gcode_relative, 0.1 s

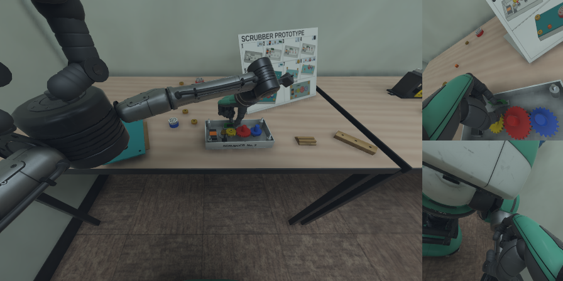R 318 106 314, -1 0 -100, -91 41 1, 10, tips 18 29 106, 17 65 108, 6 43 74, -10 40 66, -22 39 60. L 645 -80 49, -1 0 -100, -91 -41 1, 4, tips 15 -33 124, 16 -61 126, 6 -44 74, -10 -40 66, -22 -39 59. Base. Head 0 26. Camera 244 0 369, 69 0 -72, 0 -100 0

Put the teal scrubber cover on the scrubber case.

T2 G91 G1 X2.0 Y0.3 Z-0.9 A0.0 B0.0 C0.0 S3.9
